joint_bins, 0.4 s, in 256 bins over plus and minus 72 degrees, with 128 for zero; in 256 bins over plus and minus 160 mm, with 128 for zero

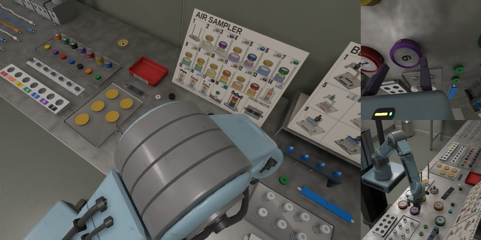R joints 19 41 -5 105 -4 40 51, 528 -200 50, 0 0 -100, 100 1 0, 72. Torso joints 553. Base. Camera 285 -125 664, 45 26 -86, 55 -83 4

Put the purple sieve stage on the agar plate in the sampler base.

128 130 128 129 129 124 129 205 128 128 128 128
